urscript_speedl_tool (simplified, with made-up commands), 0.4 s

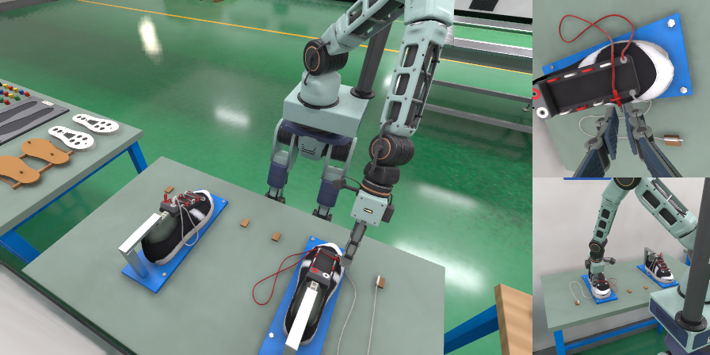R 210 593 319, -21 89 -40, 41 45 79, 12. Base. Camera 698, 1 71 71, 100 -2 0

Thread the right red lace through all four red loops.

speedl(in_tool([0.014, -0.001, 0.008, 0.00, 0.01, 0.00]), a=5)
rq_move(255)
set_base([0.000, 0.000, 0.000])
